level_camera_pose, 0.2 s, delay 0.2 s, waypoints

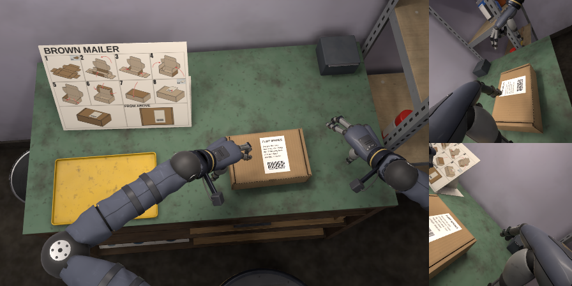R 360 1097 425, -15 94 31, -42 -34 84, 96, tips 15 -12 123, 24 106 124, 7 106 125, -10 40 66, -21 39 59. L 50 1088 352, 11 99 7, -81 13 -56, 96, tips 15 12 123, 24 -102 126, 7 -106 125, -10 -40 66, -21 -39 60. Base. Camera 1266, 0 93 36, 100 0 0
R590774356485594531458466584096t500500500i500500500m500500500r500500500l500500500 L513772338511599507419513444096t500500500i500500500m500500500r500500500l500500500 B500500500

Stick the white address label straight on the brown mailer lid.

done
